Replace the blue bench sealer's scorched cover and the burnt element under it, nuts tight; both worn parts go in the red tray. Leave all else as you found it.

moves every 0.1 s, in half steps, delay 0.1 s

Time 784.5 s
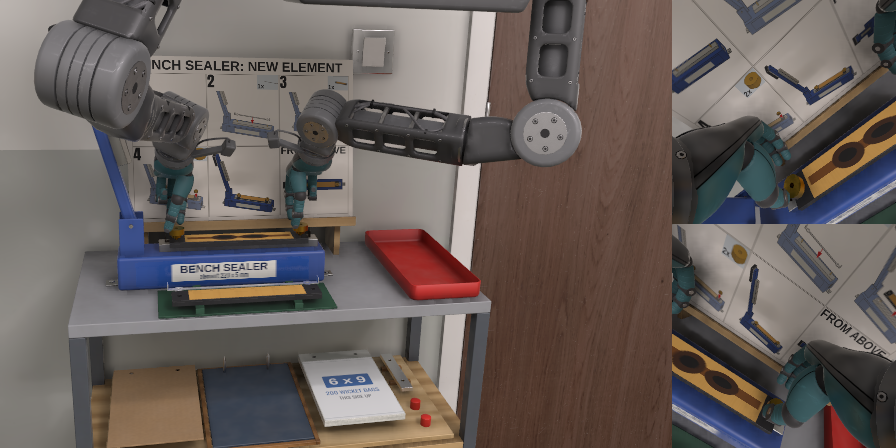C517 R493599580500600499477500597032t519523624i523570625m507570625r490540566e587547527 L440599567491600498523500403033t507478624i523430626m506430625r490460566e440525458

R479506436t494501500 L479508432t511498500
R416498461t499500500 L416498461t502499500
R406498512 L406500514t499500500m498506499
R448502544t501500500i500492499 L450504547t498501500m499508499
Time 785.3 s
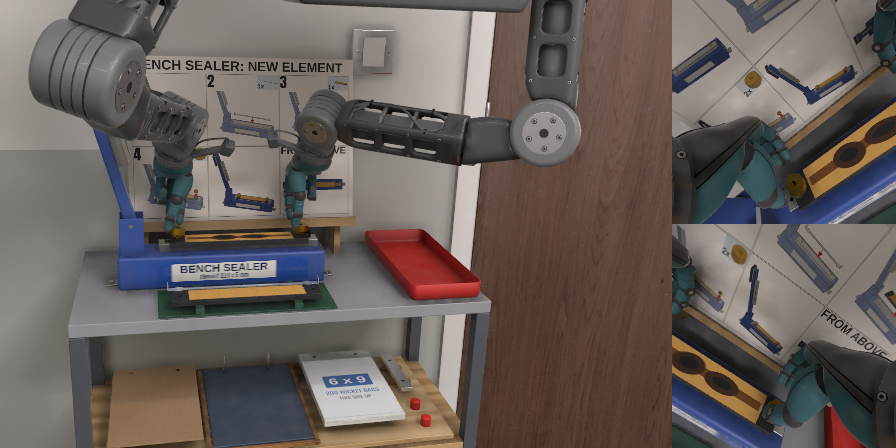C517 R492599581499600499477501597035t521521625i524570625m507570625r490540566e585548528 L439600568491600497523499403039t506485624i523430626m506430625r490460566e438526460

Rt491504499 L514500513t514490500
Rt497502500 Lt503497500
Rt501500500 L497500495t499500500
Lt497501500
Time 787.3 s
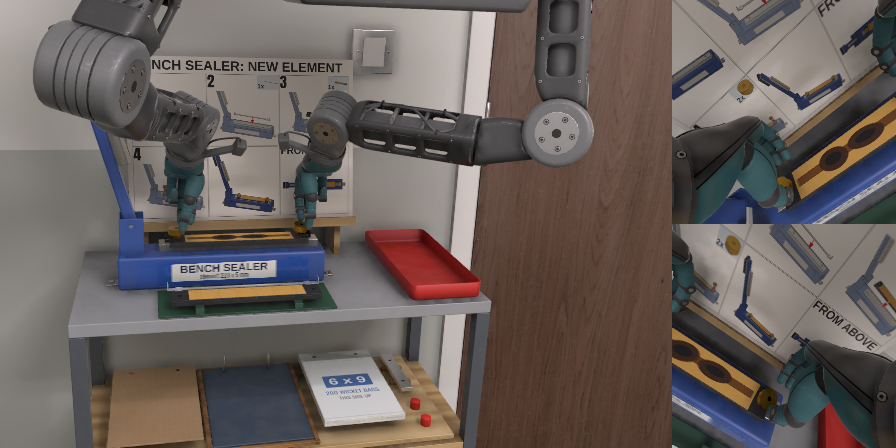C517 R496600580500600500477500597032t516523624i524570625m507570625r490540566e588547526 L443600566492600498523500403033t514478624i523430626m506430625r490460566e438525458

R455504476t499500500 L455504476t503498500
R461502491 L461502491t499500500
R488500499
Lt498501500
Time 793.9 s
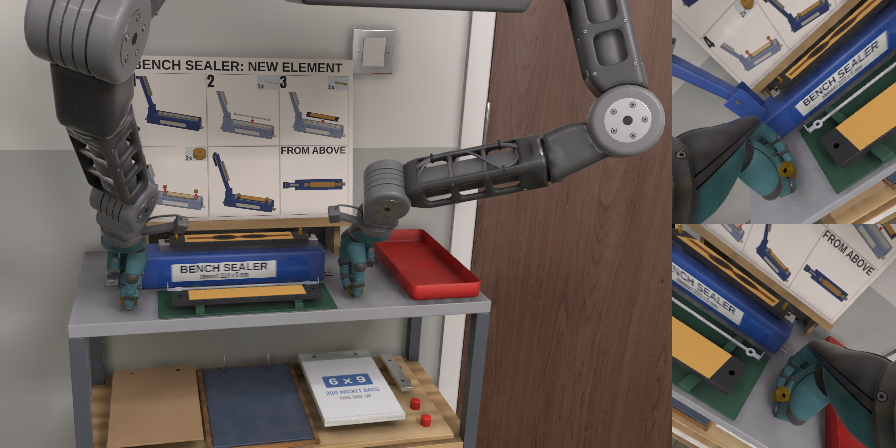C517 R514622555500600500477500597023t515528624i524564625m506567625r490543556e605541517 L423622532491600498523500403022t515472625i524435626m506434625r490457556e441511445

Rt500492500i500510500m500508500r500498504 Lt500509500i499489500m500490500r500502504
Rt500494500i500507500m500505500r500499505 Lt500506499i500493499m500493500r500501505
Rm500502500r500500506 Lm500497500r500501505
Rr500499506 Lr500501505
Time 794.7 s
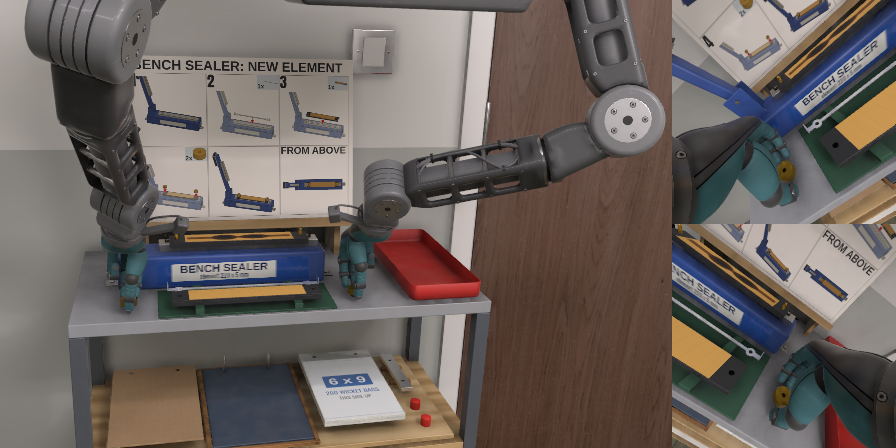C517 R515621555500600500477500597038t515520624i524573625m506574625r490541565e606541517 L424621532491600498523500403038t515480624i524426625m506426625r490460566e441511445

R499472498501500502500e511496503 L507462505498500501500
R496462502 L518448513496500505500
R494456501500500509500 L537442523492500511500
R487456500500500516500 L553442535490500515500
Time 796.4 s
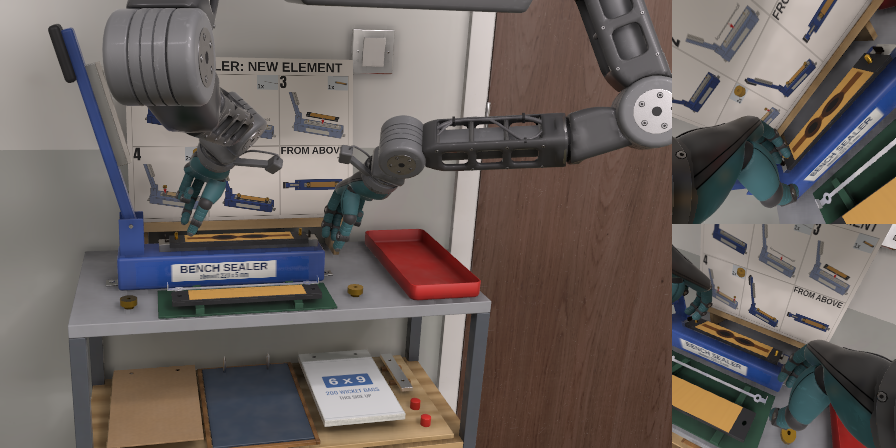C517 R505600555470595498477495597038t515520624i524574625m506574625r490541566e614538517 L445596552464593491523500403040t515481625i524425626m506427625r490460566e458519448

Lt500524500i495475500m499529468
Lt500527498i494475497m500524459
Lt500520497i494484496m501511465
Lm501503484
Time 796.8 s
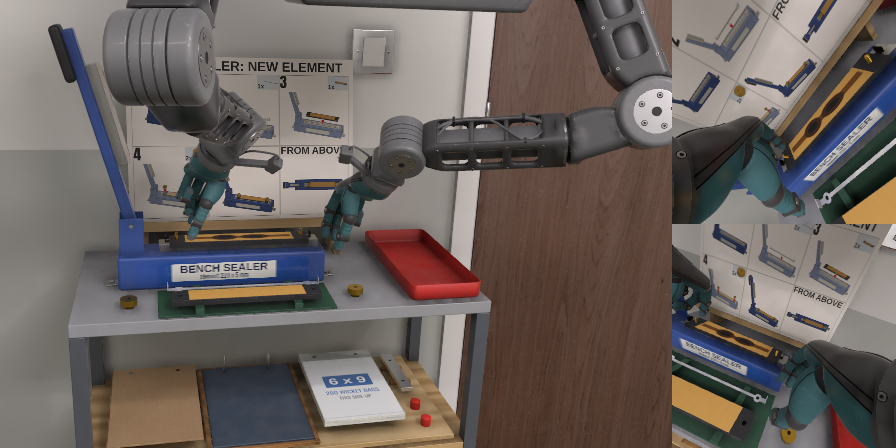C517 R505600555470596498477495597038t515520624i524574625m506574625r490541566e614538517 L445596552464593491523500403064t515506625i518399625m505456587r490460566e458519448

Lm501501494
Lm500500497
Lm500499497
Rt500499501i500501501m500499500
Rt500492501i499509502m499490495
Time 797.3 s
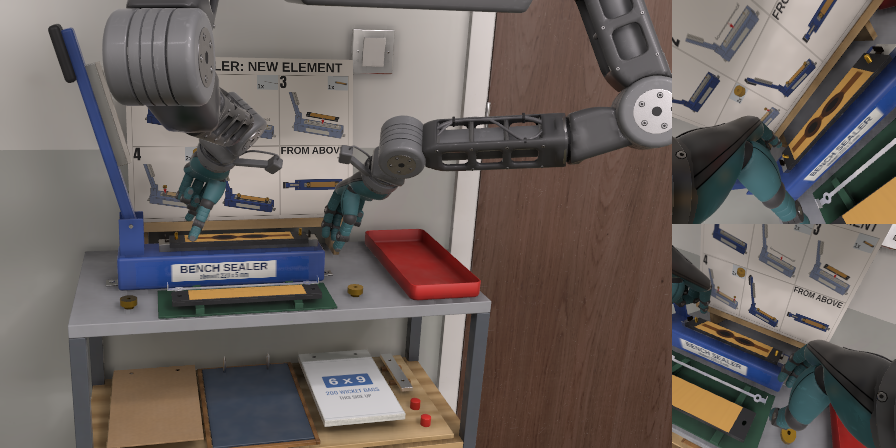C517 R505600555470596498477495597038t515520624i524574625m506573625r490541566e614538517 L445596552464593491523500403070t515512623i515398625m506456575r490460566e458519448

Rt500481502i496521502m499478479
Rt500473499i495527498m499473461
Rt501476497i494521496m500482457
Rt500486497i497512497m500493474
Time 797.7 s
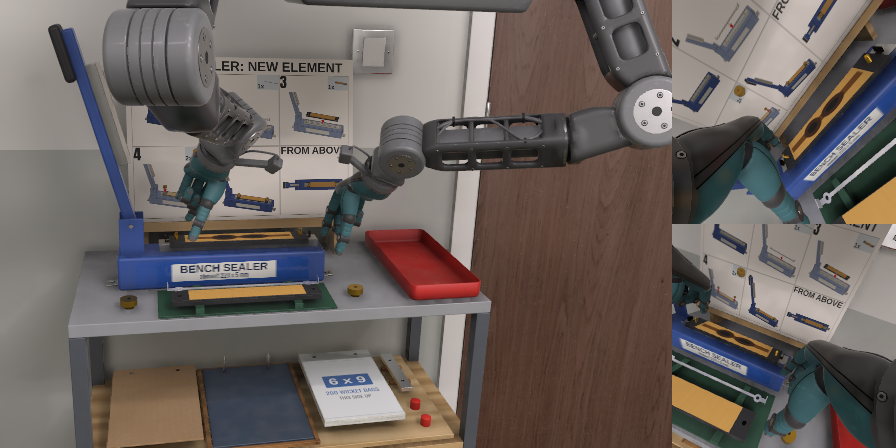C517 R505600555470596498477495597060t515498625i519598626m505546594r490541566e614538517 L445596552464593491523500403070t515512623i515398625m506456574r490460566e458519448

Ri497505498m501499489
Ri498501500m501500496
hold
hold
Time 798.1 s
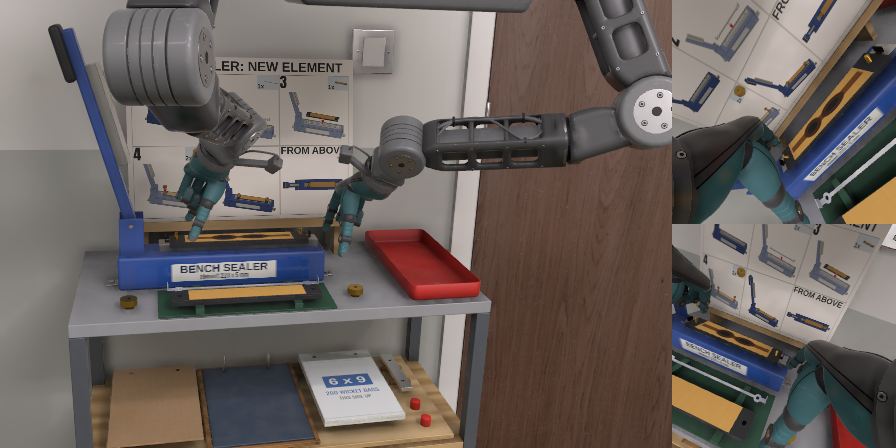C517 R505600555470596498477495597072t515488623i516606624m506544575r490541566e614538517 L445596552464593491523500403070t515512623i515398625m506456574r490460566e458519448

hold
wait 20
R493498508499500503500t501504501i500496501 L502500504t500492501i500504500
R485496515498500505500t500511501i499489501 L504500507501500502500t500484501i500512500
R476494527498500508500t500514501i500484501 L507500512500500504500t500485501i500510500
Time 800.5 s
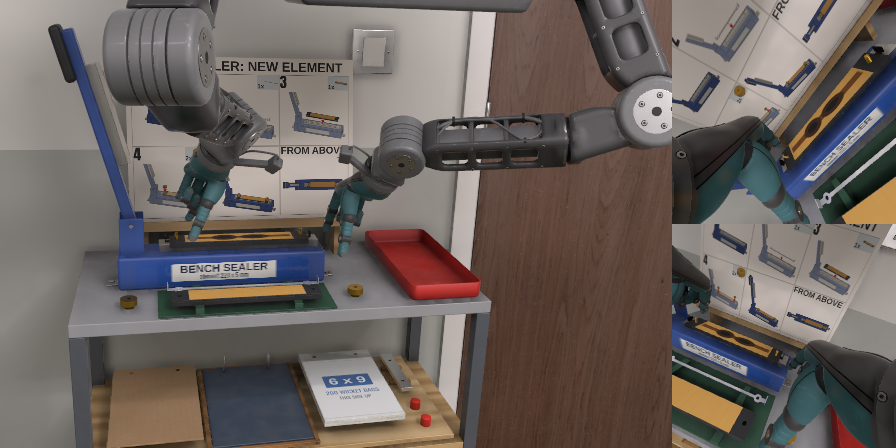C517 R504600555469595497477495597068t515490624i515603625m506544574r490541566e614538518 L446596552464593491523500403063t515508624i515402626m506456574r490460566e458520449

R470492532495500512500t500513500i500486500 L509500516500500504500t500487500i500506499
R464490535494500514500t500512500i500488500e484514529 L509498520500500504500t500494500i500508499e501516515
R461488537494500514500t500506500i500494500 L509498520500500504500t500493500i500504500e491518516
R461490537496500514500i500498500 L509500520500500504500i500504500e487518518
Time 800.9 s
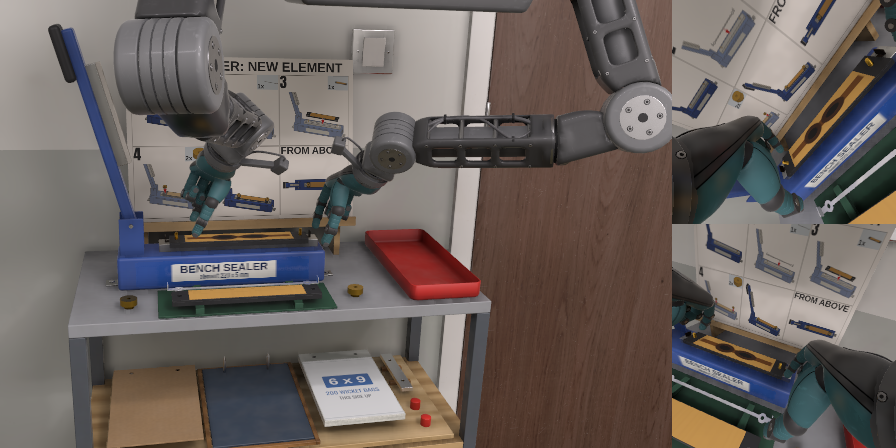C517 R498598562461592494477496597042t515507624i515584625m506544574r490541566e610541523 L447596556460591491523501403042t515492624i515414625m506456574r490460566e459523452

R463490538496498514500t500506500i500495500m500500499r500500499 L509500520500500504500i500502500e489518517
R467494536496498514500t500503500i500499500m499500500r500499500 L509500520500500504500t500494500i500507500m500500498r500500498e496518518
R471498538495500512500t500504500i500495500m500500499 L505504522t500499500i500502500m500500499r500501500
R479508534t500499500i500501500m500500501 L502512524t500494500i500506500m500500499r500500499
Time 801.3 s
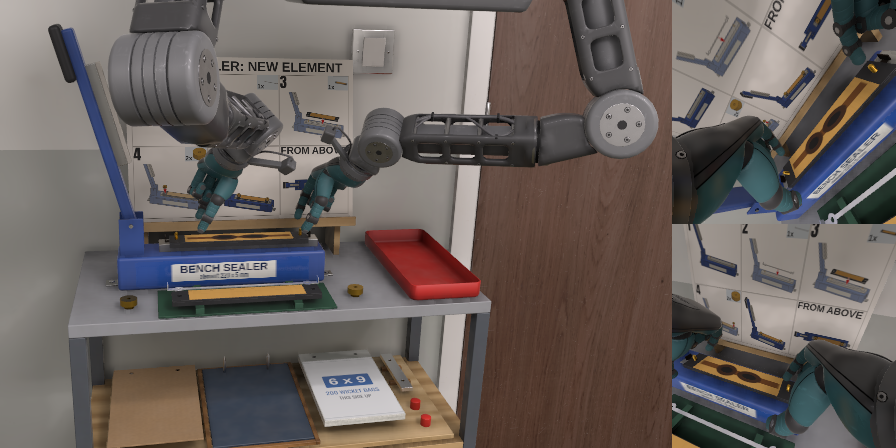C517 R489596571452587491477498597035t515512624i515581625m506544574r490540566e606544528 L449596560457590491523502403033t515486624i515420626m506456573r490460565e458527456

R487514530t500499500 L496518527t500502500i500498500m500500501r500500501
R493522524t500499500 L497522524
R493526517 L496526518t500504500e485518522
R498530510i500501500 L498530508e482512517
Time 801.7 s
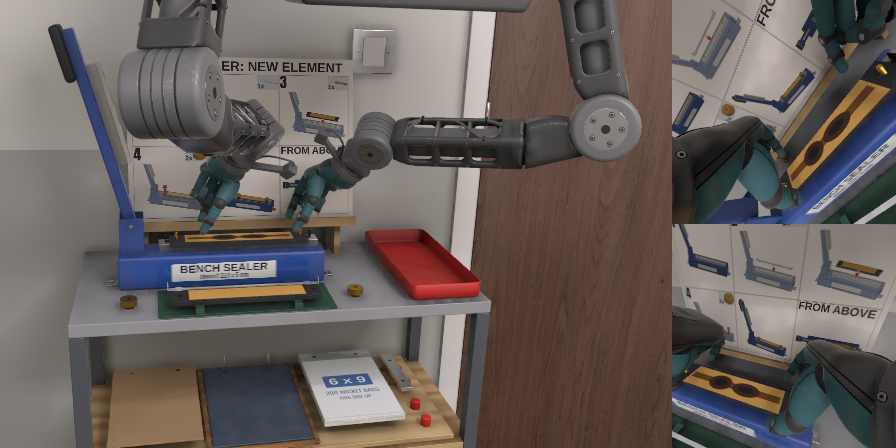C517 R487600575451587490477498597037t515511624i515581625m506544575r490540566e603545531 L448600565457590491524501403035t515487624i515418626m506456574r490460566e457531461

R499530503 L497530504e490508512
R500524500 L501524502
R502518499 L502518499
R500508500
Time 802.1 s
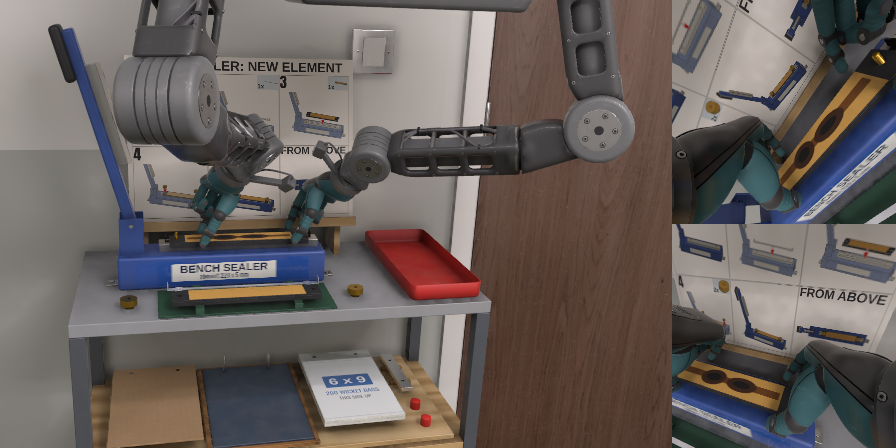C517 R487606576451587490477498597037t515511624i515582625m506544575r490540566e602545532 L448606566457590491523502403036t515488624i515418626m506456574r490460566e456532462

hold
L500500500
hold
Rt500506500i500494500 Lt500493500i500506500
R502500499t500512500i500488500 L500502500t500487500i500512500
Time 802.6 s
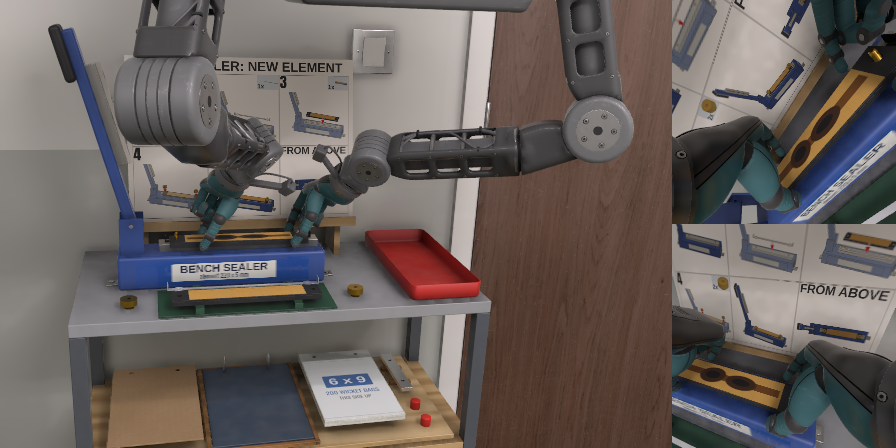C517 R487606576451587490477498597035t515512624i515581625m506544575r490540566e602545531 L448606566458590491523501403035t515487624i515419626m506456574r490460566e456532462

R504500500t500512500i500488500 Li500512500
Rt500502500i500498500m500500499 Lt500496499i500504499
Rt500505499i501494499m500500497r500501498 Lt501493499i501506499m500500497r500500497
Rt500508498i501491498r500500497 Lt501491498i501509498
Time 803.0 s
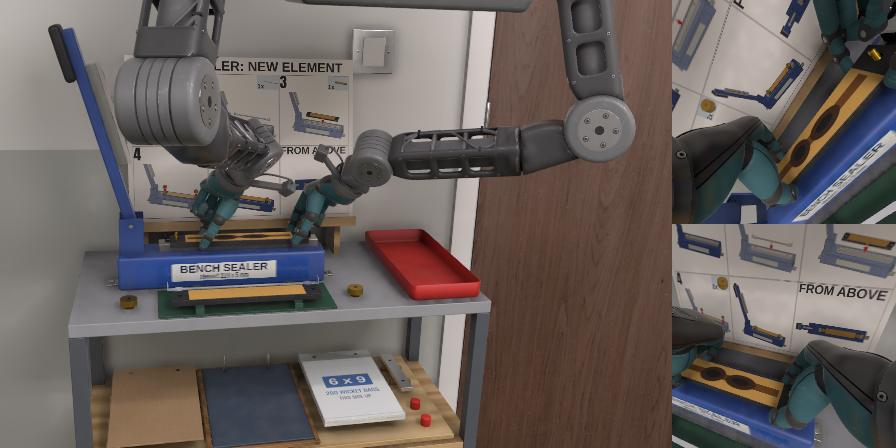C517 R487606576451587490477498597024t515520625i515573625m506544573r490540566e602545531 L448606566458590491523501403023t515480624i515427625m506456573r490460565e456532463

Rm500500497r500500497 Lm500500497r500500497
Rt500510498i501490498m500500497r500500497 Lt500490498i500510498m500500497r500500497
Rm500500497r500500497 Lm500500497
R500494500m500500497r500500497 L500494500m500500497r500500497
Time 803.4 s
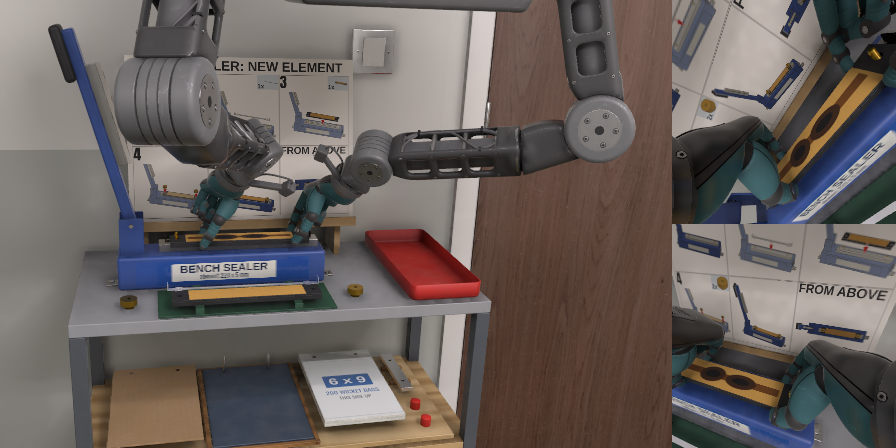C517 R487606576451587490477498597022t515521624i515572625m506544569r490540561e602545531 L448606566458590491523501403022t515479624i515427625m506456569r490460561e456532463

R500486500m500500497r500501497 L500486500m500500497r500500497
R500474500 L500474500
R504466498498500501500m500500497r500501497 L502466499501502502500m500500497r500499497
R518466495499504503500 L514466501501506502500
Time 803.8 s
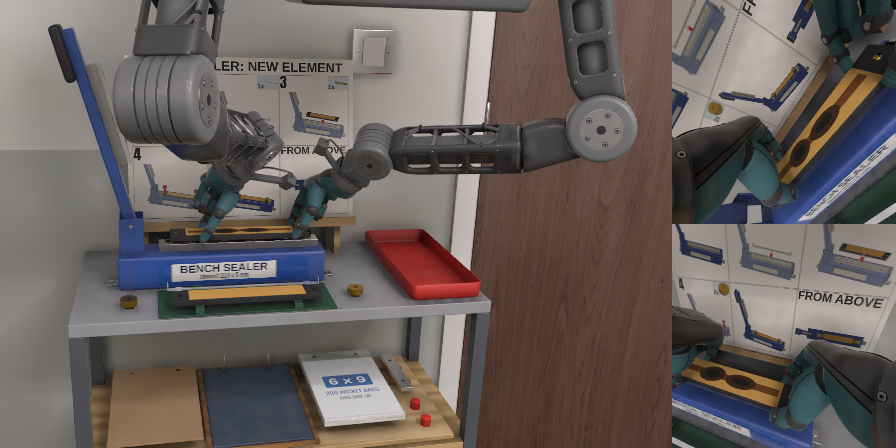C517 R487601576451587490477498597022t515521624i515572625m506544566r490541558e603545531 L448601566457590492523502403022t515479624i515427625m506456566r490459558e456531461

R538472491500510500500m500500497r500501498e533488480 L535472506500510500500
R565484486500518500500e547478461 L560482511500518500500m500499498r500499499
R585492481500526500500e556468443 L581490516500524500500
R598498475500530500500t501509499m500501499r500501499e559458432 L594498515500528500500
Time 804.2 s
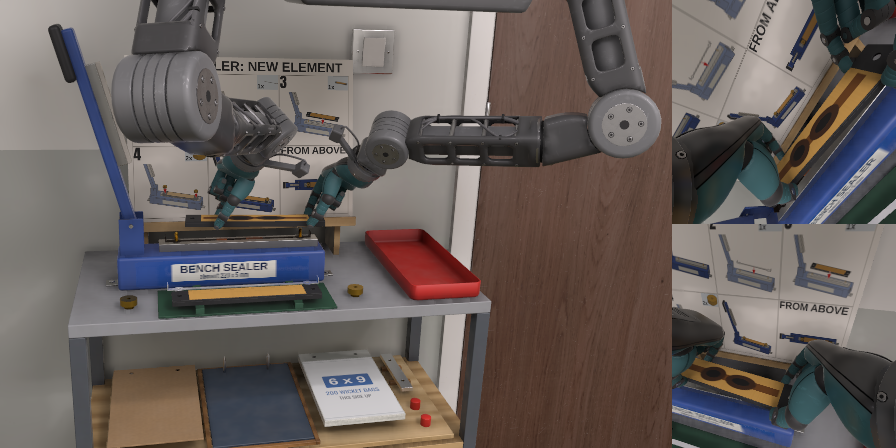C517 R499597574450586496489498599022t515521624i515572625m506544563r490542556e612541524 L459597568456590497511502401022t515479624i515427625m506455563r490458556e457532461

R601500473502530499500e557452433 L599500515500530500500
R599500474502530499500e554448439 L600500517500532500500e505514522
R599502474500530500500 L601500519500530500500e485524535
R596502476500532500500 L601500519500530500500e486526542
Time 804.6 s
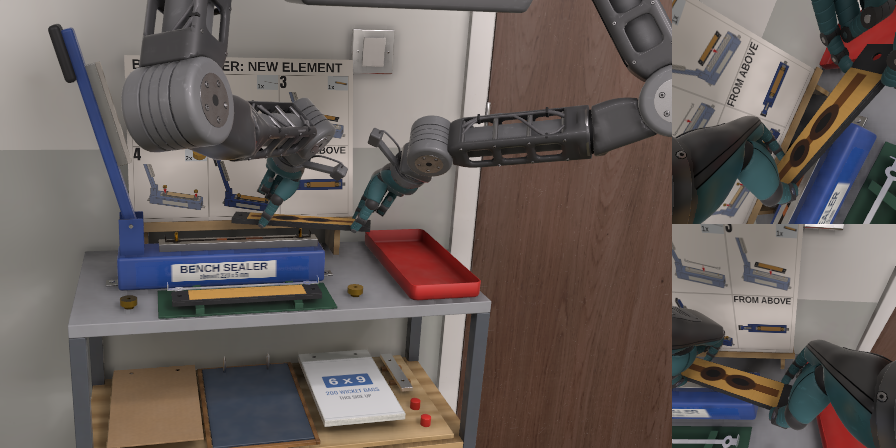C517 R520597568450586507511498599023t516521624i515572625m506545563r490543555e624530511 L480597572456590506489502401022t515479624i515427625m506455563r490458556e458535466

R592504478499532498500 L600502521500532500500e499524541
R591508479499532498500 L601506523500532500500e495528555
R589512484502532499500 L600512530499532498500e494532565
R583514490502534499500 L598516534499534498500e490536578
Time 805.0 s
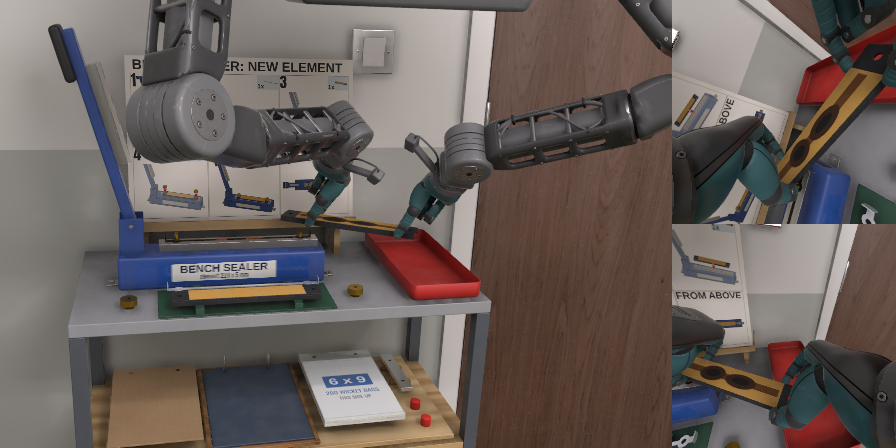C517 R539598565453586518533498594023t516521624i515572625m506545563r490543555e631519503 L502598577459590516467502406022t515479624i515427625m506455563r490458556e457541477

R580518489499536498500 L599518536499534498500e502530576
R578520490499536498500 L597518537500534500500e519524569
R575518492500534500500 L597518537500536500500
R561518495500534500500 L586518538499536498500
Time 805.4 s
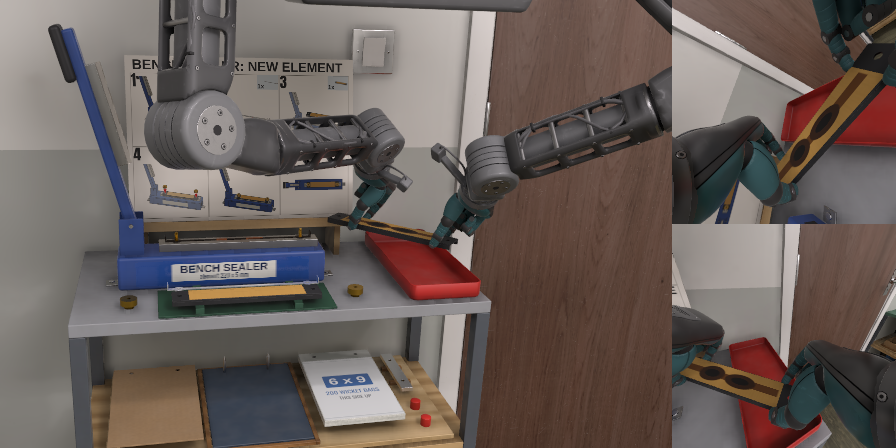C517 R556602563459586529555499583023t516521624i515572625m506545563r490543555e633514498 L523602585464589526444501417022t515479624i515427625m506455563r490458556e460546492

R541516496501536497500 L568516538499534498500
R512516501499536498500 L544516540499534498500
R492516502499534498500 L526516540499534498500
R479514507500534500500 L514514543499536498500
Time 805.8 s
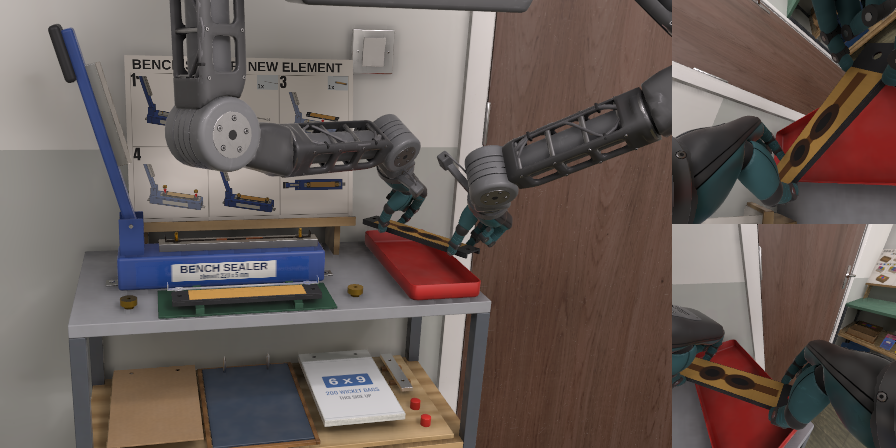C517 R561605564468587538574498567023t516521624i516572625m506545563r490543555e625516492 L534606592471590534426501433022t515479624i515427625m506455563r490458556e461548504

R472514508500536500500 L511514542499536498500
R471514509500536500500 L510514540499534498500
R472512511499534498500e426536492 L509514538500534500500
R473512512499532498500e438538508 L509512538500532500500
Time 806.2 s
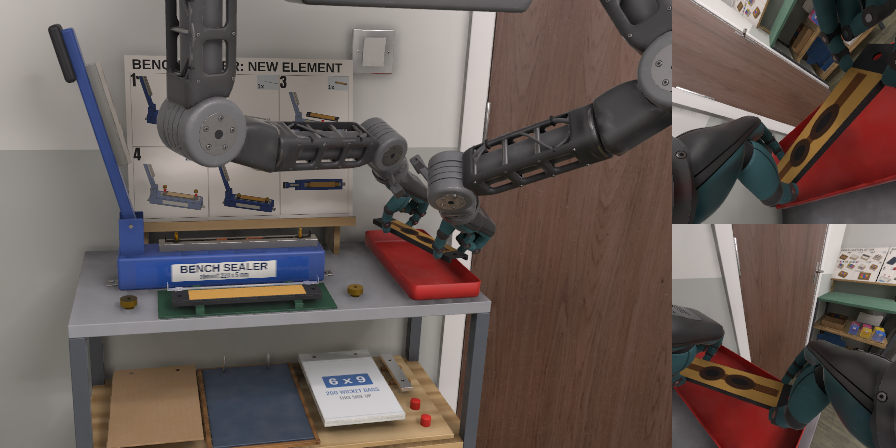C517 R556608566478586545589498546023t516521624i516572625m506545563r490543555e609524488 L537608600481590540411501454022t515479624i515427625m506455563r490458556e455548518

R473512512500530500500e450538520 L510512536499530498500
R478508510500524500500t499510498e465530523 L508508528499524498500t499490498i502510498r500499500
R485504506500516500500e478520519 L503506519499516498500
R494502501e491510509
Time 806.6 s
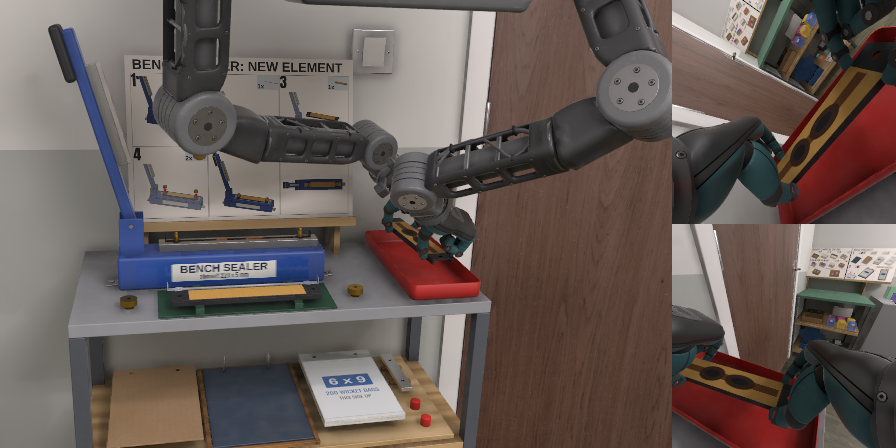C517 R551610569487586549596498529023t516521624i516572625m506545563r490543555e601530492 L540610606489590543404502471022t515479624i516428625m506455563r490457556e451546529

hold
L499500503
hold
R502502499
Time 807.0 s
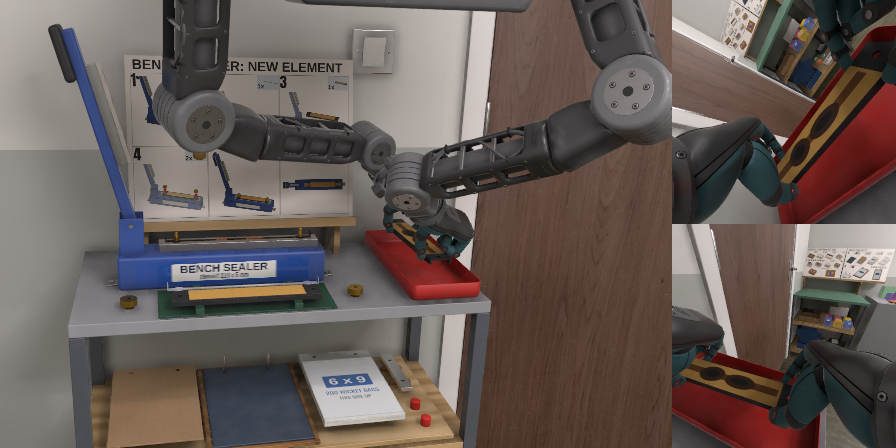C517 R551610569487586549596498529023t516521624i516572625m506545563r490543555e600531493 L540611606489590542404502471022t515479624i516428625m506455563r490457556e451546530

R500510500 L497506504
R498518501 L496516505
R498532501 L494530506
R498542501 L493540504
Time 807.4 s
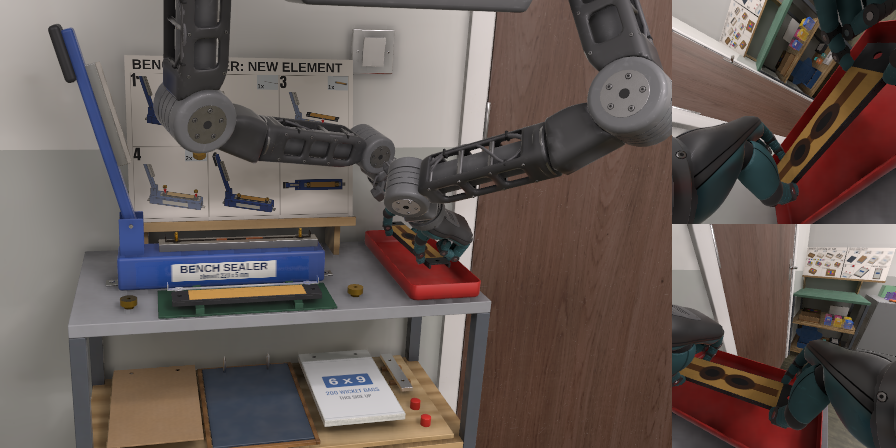C517 R551614569487586549596498529023t516521624i516572625m506545563r490543555e599532494 L539614606489590542404502471022t515479624i516428625m506455563r490457556e451546530

R500542500 L495542503
R501534497 L497536504
R501524497 L499524503
R501514497 L499514503
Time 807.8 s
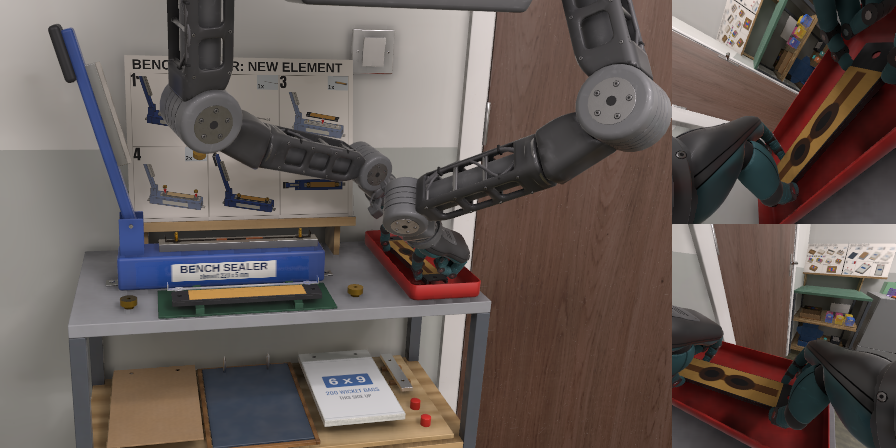C517 R550621569487586549596498529023t516521624i516572625m506545563r490543555e597534496 L539621606489590542404502471022t515479624i516427625m506455563r490457556e454546530

R501508497
R502502499
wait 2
Rt499507499i501493499 Lt499493499i500507499
Rt499502500i500498500 Lt500498500i500502500
Rt500499500i500501500 Lt500501500i500499500
Rt500497500i500503500 Lt500503500i500497500
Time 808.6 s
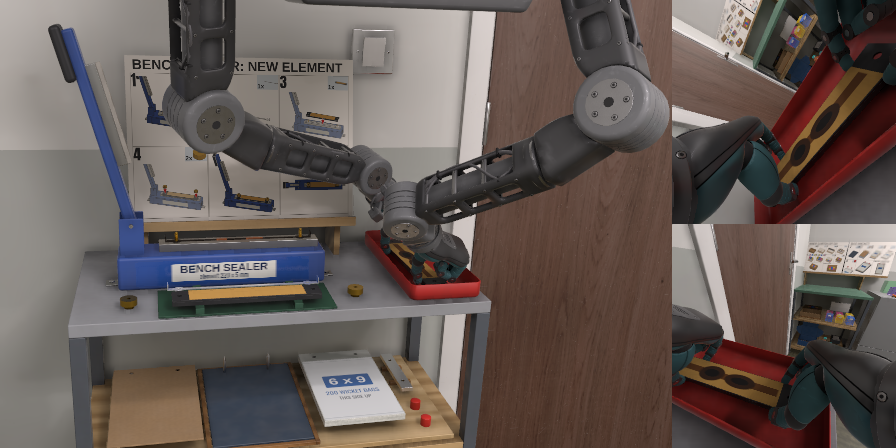C517 R550622569487586549596498529024t516520624i516573625m506545563r490543555e597534497 L539622606489590542404502471023t515479624i515427625m506455563r490457556e454546530

Rt500496500i500504500 Lt500504500i500497500
Rt499496500
Ri500501500 Lt500503500
Rt499497500
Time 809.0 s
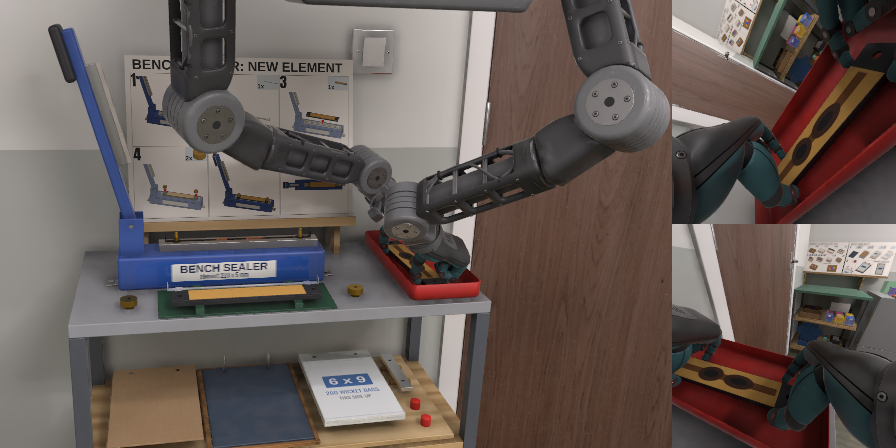C517 R551622569487586549596498529030t517516624i516577625m506545563r490543555e597534497 L539622607489590542404502471029t515483624i515423625m506455563r490457556e454546531

hold
Lt501502500
Rt499498500 L500500500
R499488498 L500490500
R500474496500498500500 L499476498
R499460494497490499500m500499504r500499503 L494454494496496500500m500501502r500501502
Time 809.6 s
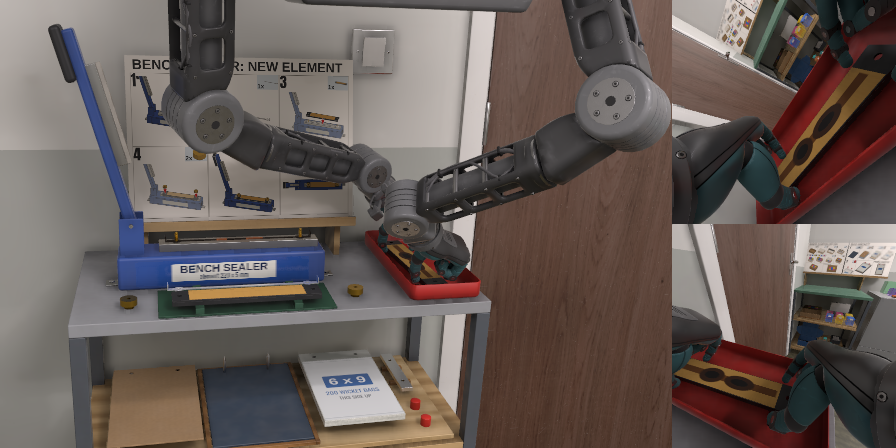C517 R550619569486586548595498530031t516515624i516577625m506545563r490543555e598533495 L539620607489590542404502471030t515484624i516423625m506455563r490457556e453546530

R498454496495480496500t499501500i499501500m500498507r500497506 L490436485488494502500i500499500m500501506r500501505
R493460499493466495500m500498507r500497507 L482422475477488503500m500502507r500501505
R488470504490456494500m500500506r500499506e559488514 L471416468465482507500m500501507r500501506e474496503
R487476505487448493500i500501500m500501505r500500505 L469414464457474514500m500500505r500501505e492496511
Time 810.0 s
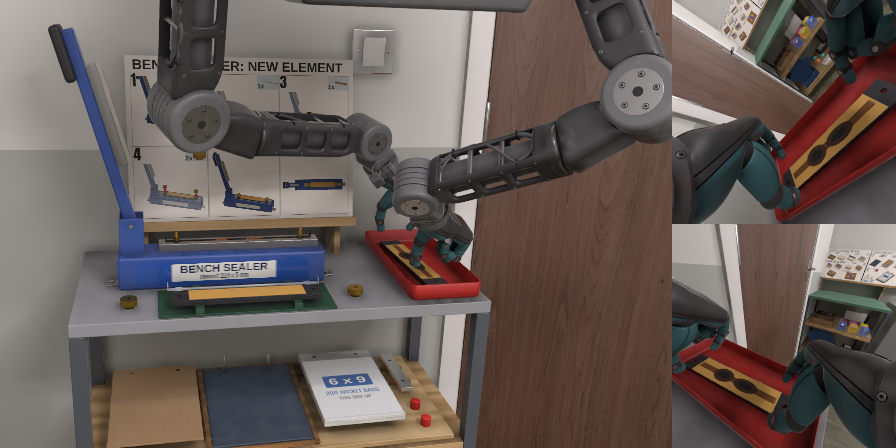C517 R549611568480589540587497550030t515515624i515578625m506543570r490540563e607530495 L535605601484595527407495464030t516485624i515423625m506457570r490458562e448546529

R486478508487446493500 L470416469454470520500m500499504r500501504
R487478505489446492500 L467420472455470522500
R485478506489448492500m500500501 L456428474459474520500
R482478505487448493500 L436436473468482513500
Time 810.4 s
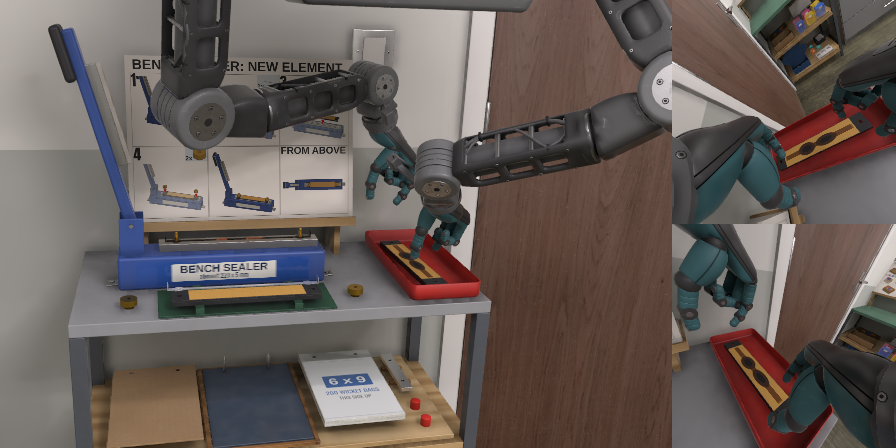C517 R546607568473594522561498579031t515515624i515578625m506544574r490540566e619528501 L526589594469595493418470452030t516485624i515422625m506456574r490459565e450545533

R483478507487448493500e553492549 L419444471478490501500
R482478505487446493500e553494556 L405450467483496493500
R482478505487446493500e547494559 L399452468485500490500
R483478507487446493500e542496561 L397454469487500489500
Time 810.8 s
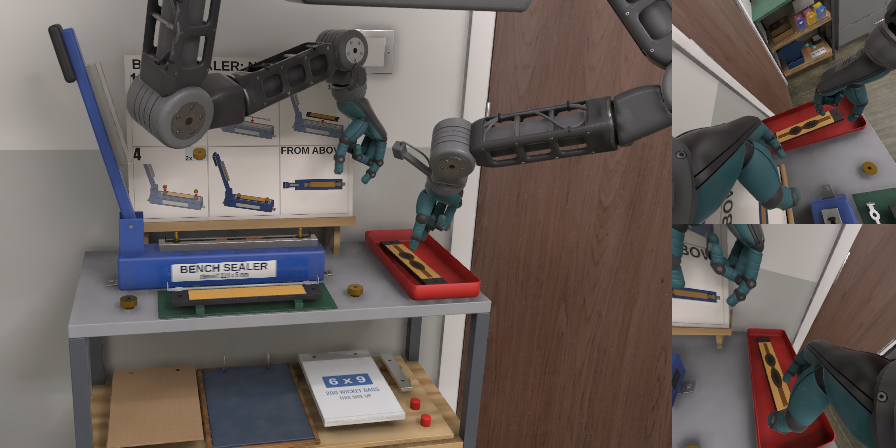C517 R542602569474596503527504596031t515515624i515578625m506544574r490540566e629526511 L508577587472594480418466454030t516485624i515422625m506456574r490459566e438544527

R482478505487448493500e538496566 L399454468489500488500
R482480505487448493500 L399454468489500488500
R480480506487446493500 L399454468489500488500
R480480506487446493500 L400454470489500488500
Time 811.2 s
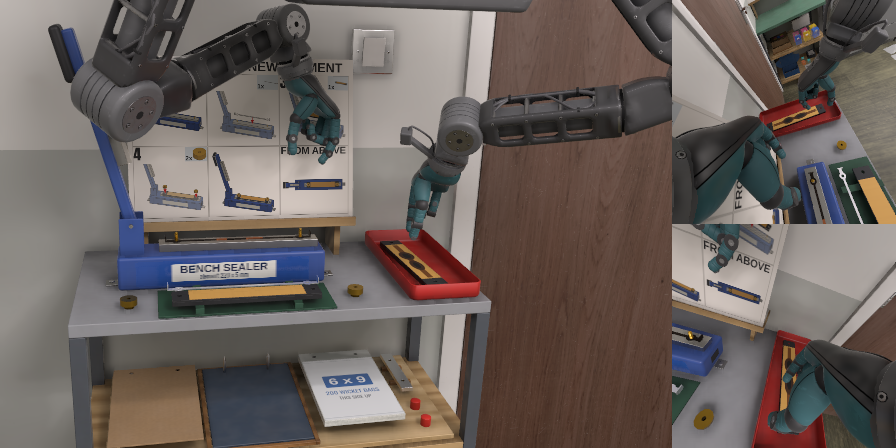C517 R539598569482597486490512599031t515515624i515578625m506544574r490540566e635526526 L487568580481595473415471456030t516485624i515422625m506456574r490459566e422539517

R482480505487450493500 L405456471489500488500
R486484503490462494500 L424466477491500491500
R490488503494474497500 L449478484493500495500e472480474
R496494500496486497500 L475490491
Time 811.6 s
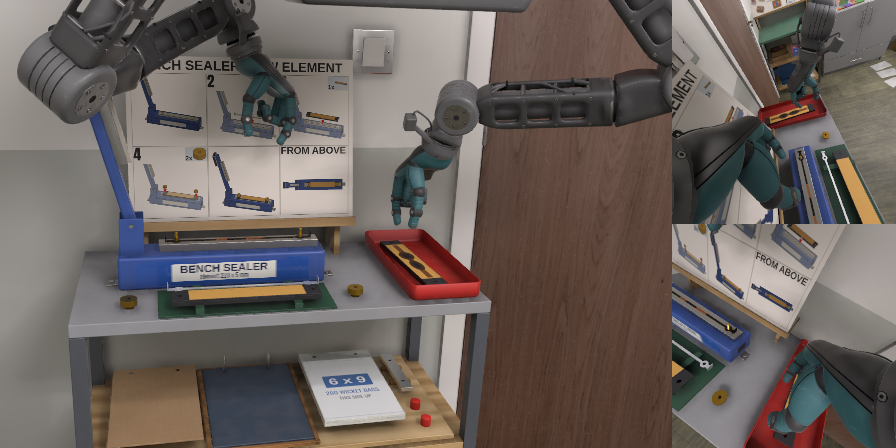C517 R536595569491597475463520591031t515515624i515578625m506544574r490540566e637526537 L472560574487594468413474458030t516485624i515422625m506456574r490459566e411532509

L494496497
R500500500498500501500
hold
hold
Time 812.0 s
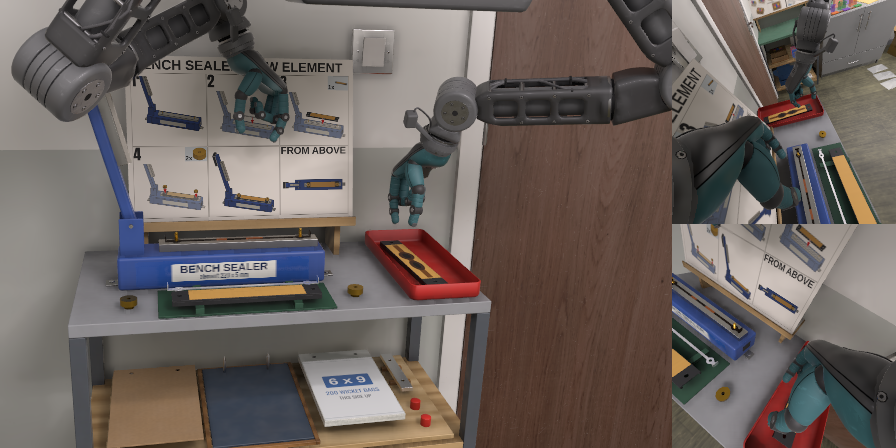C517 R536594569492596474461521590031t515515624i515578625m506544574r490540566e637526538 L471560574487594467413474458030t516485624i515422625m506456574r490459566e411532509

R488498504501490502500t500506500i500494500 L488506486509500495500t499494500i499505500
R476496511501480502500t500512500i500488500 L473514471519502490500t499488500i499512500
R465496512502474504500t500512500i500488500 L465518460525502487500i500512500e454440398
R464496513502472504500t500511500i500488500 L465516460527502488500t500490500i501512500e455426395
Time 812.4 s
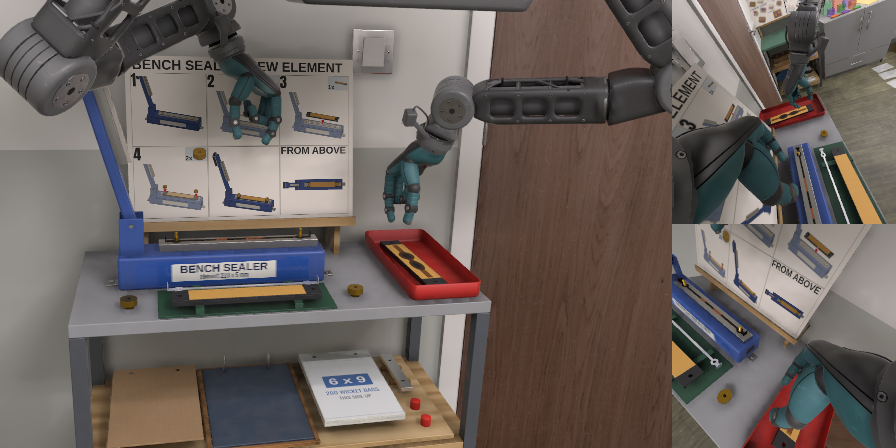C517 R531594571494596474448519583014t515527624i515567625m506544574r490540566e635528542 L466562569494598480411486456014t515474624i515433625m506456574r490459566e405525496

R466494513502470504500t500510500i500495500 L465516460529504487500t500491500i500506500e466420394
R465494514502470504500t500503500i501495500 L466518457529504487500t500492500i500505500e487424391
R463494515500470504500t500504500i501496500 L464522458529504487500t501500500i500504499e519444388
R461494516499468503500t500502499i500495499 L464524458530504488500t501496499i502510498m500500498r500500499e554466385
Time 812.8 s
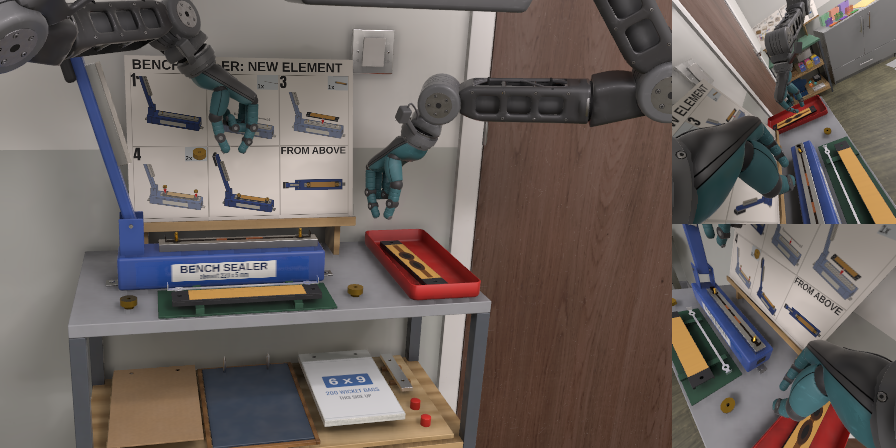C517 R524593574497597474433517572005t515532625i516561626m506544574r490540566e631531550 L460565562502600499410502457004t515467624i515440625m506456574r490459566e402510473

R461494516502466504500t501508497i501491497m500500497r500500498 L462528459531504490500t500499500i500502500m499500500r500500501e571474391
R454494516503460505500t500502499i500497499m500500499r501500500 L454540466533504498500t501493498i501505498m500500499r500500499e566474412
R444494519504452507500t500506499i501495499m500500499r500500499 L447558478538504507500t499502501i499497501m500500501r500500501
R439498517510448510500t500509498i501492498m500500497r500500497 L443574492540504515500t500498499i500503499r500500499
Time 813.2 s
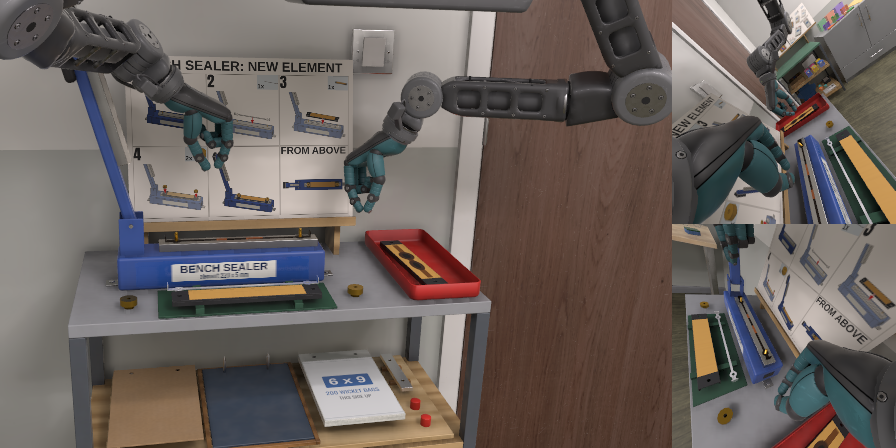C517 R515592577502597476415514550000t515538623i516555624m506544573r490540565e624533561 L451573557505597523409514461000t516463623i517445624m506456573r490459565e416505454

R444508510519450515500t501510497i502491497 L445582502539504522500t500494498i501506498m500500497r500500497
R452516499525452521500t500494502i499506502m500500502r500500502 L446582506536504524500t500500501i500497501m500500501r500500501
R454520495528454523500m500500502 L450580509536504524500i499494502
R456522494530454522500m500500502 L457568509531502520500m500500502
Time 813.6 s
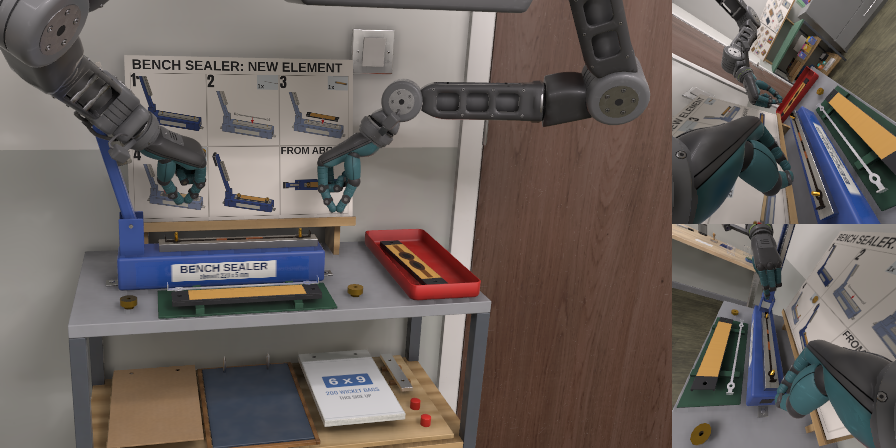C517 R503594579495600492402497518000t515537624i516556625m506544573r490540565e618534568 L439590559491587548406509466000t515464624i516443625m506456574r490460566e424509451

R458522493530456522500m500500502 L467556506522502515500
R463518495525462521500 L478538505515502510500
R473514496517472516500 L487524505508500507500
R486508499509484509500 L495512503505500504500
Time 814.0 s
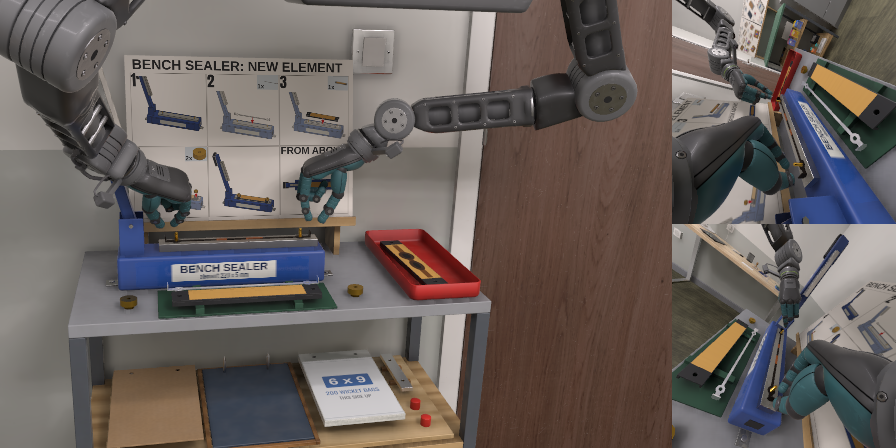C517 R495598578482598507402483488001t515535625i516558626m506543574r490540566e614534574 L433599560485579559406506468001t515465625i516442625m506456574r490459566e430515452

L498504501
hold
R500500500500500500500
hold
R502502499 L500502500
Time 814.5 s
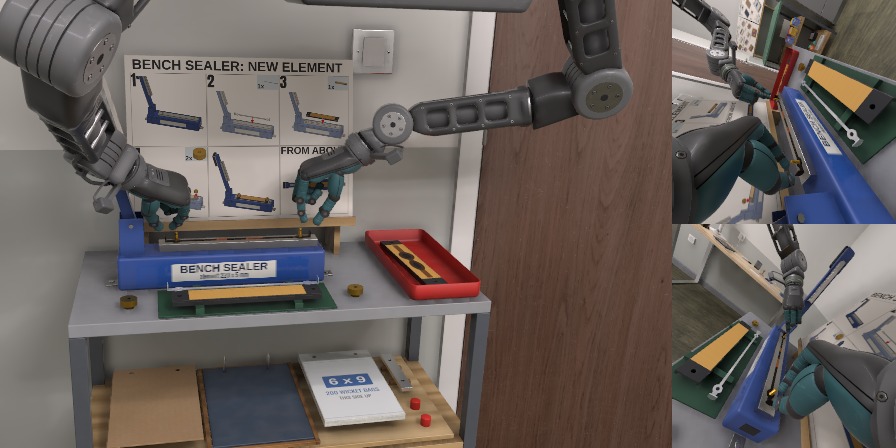C517 R494598578480598508403481485001t515535625i516558626m506544574r490540566e614533575 L433599561484579559405505468001t515465625i516442625m506456574r490459566e430515452

R503506501 L497504499
R504510500 L496508500
R504514500 L494512501
R504516500 L496514500
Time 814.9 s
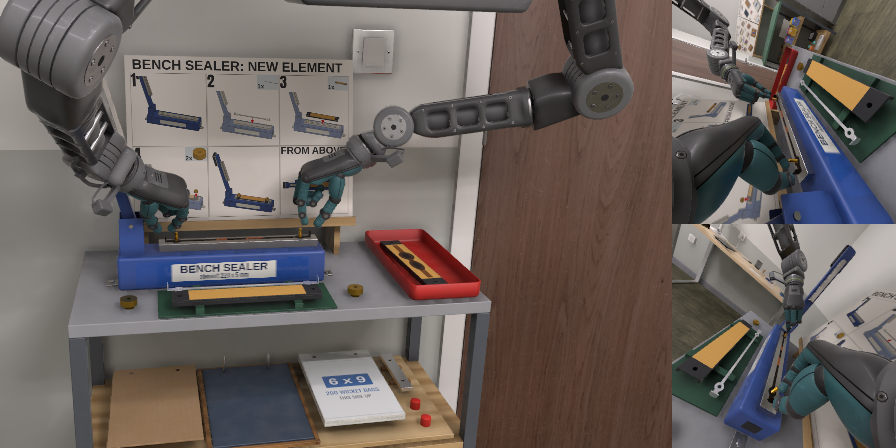C517 R495600578480598508403482486001t515535625i516558626m506544574r490540566e614533575 L432601561484579560405505468001t515465625i516442625m506456574r490459566e431516453

R504518500 L499516498
R502516499 L500514500
R500512500 L500510500
L500506500
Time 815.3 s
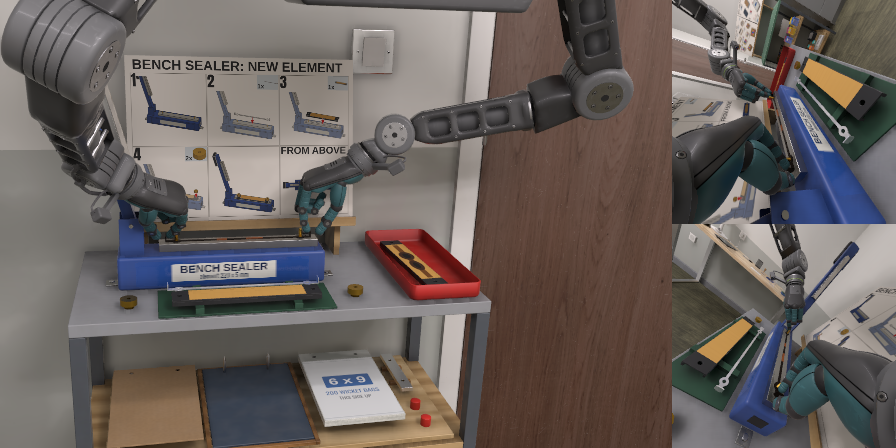C517 R496604578480598508403482485001t515535625i516558626m506544574r490540566e614534574 L432604560484579559405505468001t515465625i516442625m506456574r490459566e431517454

R500502500
Ri500501500 Li500498501
hold
Rt500502500 Lt500498500i500499501
Rt500506500 L501500502t500494500i500505500
Li501506500
